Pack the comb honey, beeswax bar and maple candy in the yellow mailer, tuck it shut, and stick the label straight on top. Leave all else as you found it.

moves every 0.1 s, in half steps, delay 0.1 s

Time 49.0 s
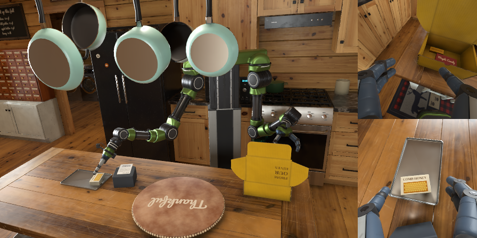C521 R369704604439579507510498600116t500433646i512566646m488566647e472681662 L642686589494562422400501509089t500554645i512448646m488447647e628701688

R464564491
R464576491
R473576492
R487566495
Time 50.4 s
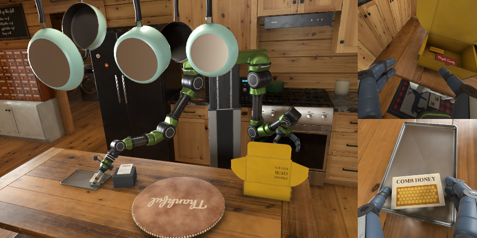C521 R363722603439579507509498600108t500437646i512561647m488562647e469679662 L642686589494562422400501509089t500554645i512448646m488447647e628701688

Rt500503500i500497500m500498500
Rt500510501i500492501m500493501
Rt500520500i500485501m500486501
Rt500527499i500479500m500480500
hold
Rt500528498i500477499m500478499
hold
R498500496
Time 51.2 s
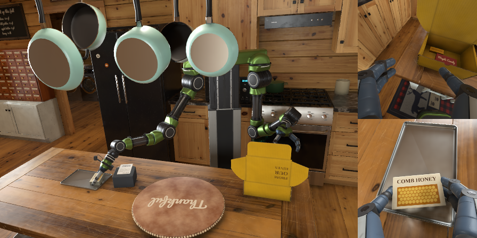C521 R363722603439579507509498600089t500447646i512553647m488553647e469679662 L642686589494562422400501509089t500554645i512448646m488447647e628701688

R498496496
R498484496
R500470496500498500500
R510452492500496500500
R520438485500494500500
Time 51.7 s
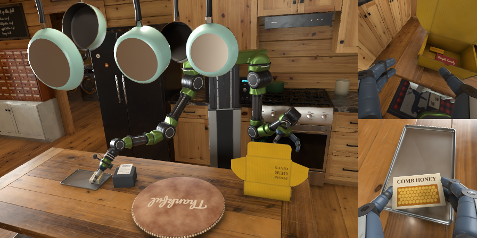C521 R363719603439579506508498600089t500447646i512553647m488553647e469679662 L642686589494562422400501509089t500554645i512448646m488447647e628701688

R541432474500488500500
R561432464501480502500
R583440450500474500500
R598446439500468500500
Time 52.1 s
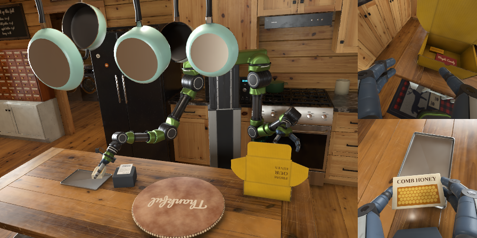C521 R370708599439579501500499600089t500447646i512553647m488553647e471681662 L642686589494562422400501509089t500554645i512448646m488447647e628701688

R609454435500466500500
R615456432500464500500
R617460433500462500500
R618460435500462500500
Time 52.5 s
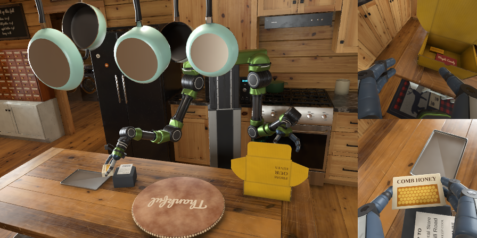C521 R391698587440579487477499597089t500447646i512553647m488553647e480685661 L642686589494562422400501509089t500554645i512448646m488447647e628701688

R621470443502462499500
R625476452502462499500
R630488465502462499500
R634496474500462500500
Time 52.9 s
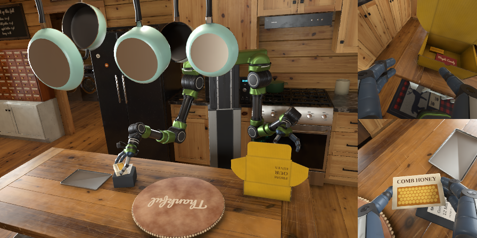C521 R412693578444579474456498590089t500447646i512553647m488553647e487688661 L642686589494562422400501509089t500554645i512448646m488447647e628701688

R637502479500462500500
R638506483500460500500
R638506483499460498500
R639508485501460497500
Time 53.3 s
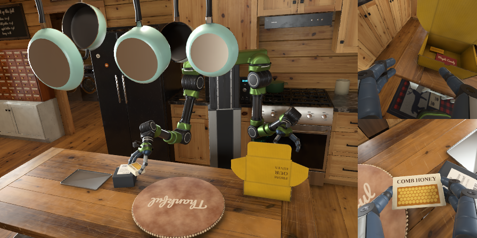C521 R432693576450578463439498579089t500447646i512553647m488553647e494692664 L642686589494562422400501509089t500554645i512448646m488447647e628701689

R641508484501462497500
R641508484502462499500
R640508482500462500500
R638506483500460500500
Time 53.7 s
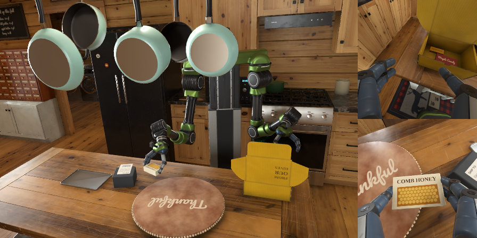C521 R457694573459579453423498564089t500447646i512553647m488553647e502696669 L642686589494562422400501509089t500554645i512448646m488447647e628701688

R638506483499460498500
R639506485499460498500
R638508483501462497500
R636506484502462499500
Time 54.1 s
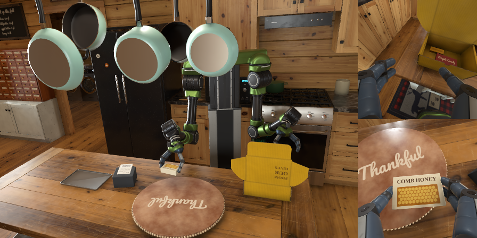C521 R481694571471578445410498544089t500447646i512553647m488553647e508697672 L643686589494562422400501509089t500554645i512448646m488447647e628701688

R636508484502460499500
R635506485500460500500
R625506487499464498500
R609506487499470498500
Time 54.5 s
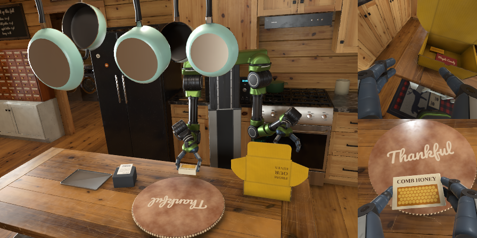C521 R507695568486579440402498520089t500447646i512553647m488553647e513698672 L643686589494562422400501509089t500554645i512448646m488447647e628701688

R582504489499476498500
R557504491500482500500
R532504493
hold
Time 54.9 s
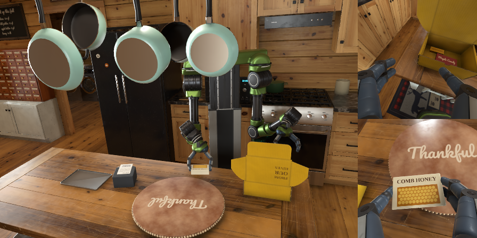C521 R518695567492578438400498509089t500447646i512553647m488553647e515698671 L643686589494562422400501509089t500554645i512448646m488447647e628701688

hold
R501502497501500497500
hold
hold
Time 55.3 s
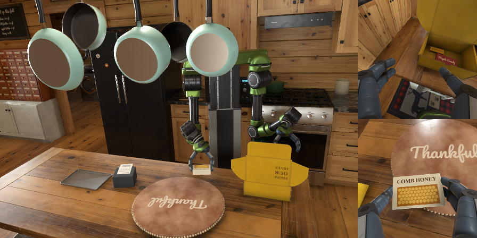C521 R520695567494579439400499508089t500447646i512553647m488553647e515698671 L643686589494562422400501509089t500554645i512448646m488447647e628701688

R498502496500500500500
R498504496
hold
Re504496524 Le484488524
Re503490529 Le481480527
Re505484533 Le479472533
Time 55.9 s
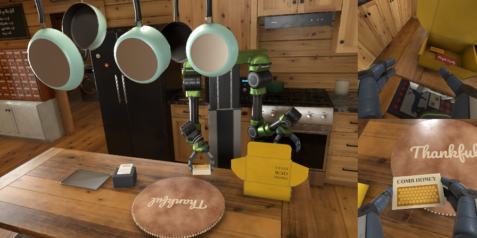C521 R519695567494579439400498508089t500447646i512553647m488553647e515697671 L643686589493562422400501509089t500554645i512448646m488447647e628700689

Re504480535 L499506498e478468535
Re506476539 Le476462536
Re506470541 Le475456539
Re505466543 Le473452539
